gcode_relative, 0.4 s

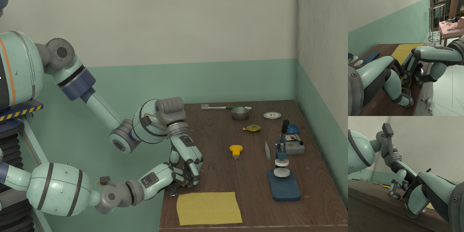R 564 272 10, -8 82 -57, 41 55 73, 0, tips 21 44 80, 16 54 126, 6 44 75, -10 40 66. L 572 277 -1, -1 -24 -97, -100 -1 1, 27, tips 15 -18 107, 17 -76 107, 6 -45 63, -11 -43 56. Camera 1538 -554 680, -71 61 -35, 66 75 -6

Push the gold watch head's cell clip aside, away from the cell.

T1 G91 G1 X1.9 Y-2.7 Z2.5
T1 M100 (index) 0.3 -1.4 -0.8
T2 G91 G1 X0.0 Y0.0 Z0.0 A0.0 B0.0 C0.0 S11.9
